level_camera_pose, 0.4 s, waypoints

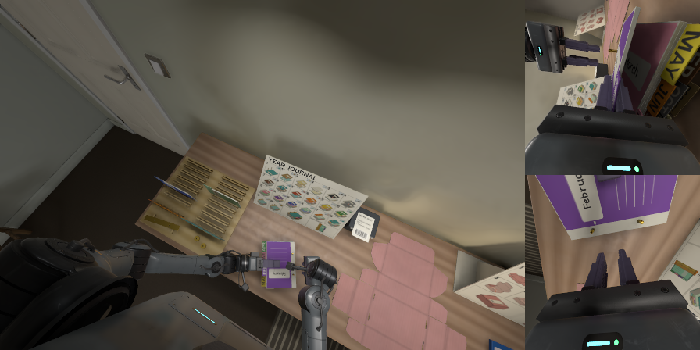R 177 882 -58, -4 100 0, 1 0 100, 24. L 61 910 -41, 98 19 -2, -19 98 1, 8. Base. Head 29 68. Camera 982, 0 93 37, 100 0 0
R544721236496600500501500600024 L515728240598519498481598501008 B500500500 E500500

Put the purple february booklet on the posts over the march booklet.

L515728240598519498481598501020
